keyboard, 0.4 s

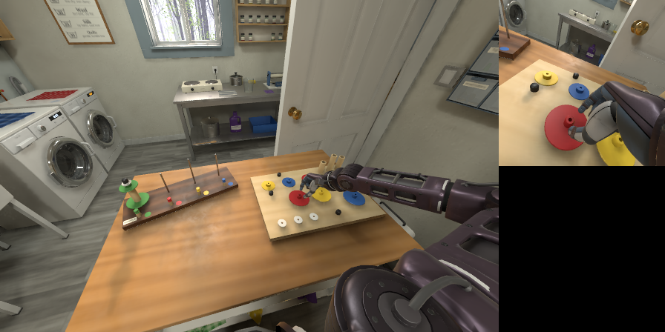R 208 484 431, -34 94 -3, -10 0 100, 15, tips 12 20 104, 13 59 106, 6 37 62, -9 34 56, -18 33 50. Base. Head -32 39. Camera 550, 0 63 77, 100 0 0

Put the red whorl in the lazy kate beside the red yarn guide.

> a11 f12 s1 x7 thumb 0 4 0 index 0 -6 0
